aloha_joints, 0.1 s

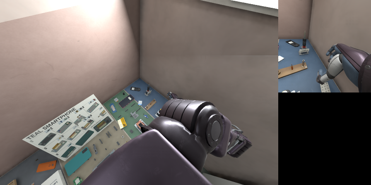R joints -48 30 27 88 96 -6 -18, 214 -486 137, 45 16 -88, 63 -75 19, 34, tips 13 8 92, 13 71 93, 5 37 62, -8 34 55, -18 33 50. Torso joints 912. Base. Camera 99 -53 818, 40 -38 -84, -69 -72 0
[-0.835, 0.518, 0.471, 1.532, 1.672, -0.106, -0.313, 0.42, 0.013, 0.008, 0.092, 0.013, 0.071, 0.093, 0.005, 0.037, 0.062, -0.008, 0.034, 0.055, -0.018, 0.033, 0.050, 0.912, 0.000, 0.000, 0.000]

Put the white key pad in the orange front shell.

[-0.740, 0.525, 0.503, 1.379, 1.702, -0.312, -0.682, 0.42, 0.013, 0.008, 0.092, 0.013, 0.071, 0.093, 0.005, 0.037, 0.062, -0.008, 0.034, 0.056, -0.017, 0.033, 0.050, 0.911, 0.000, 0.000, 0.000]
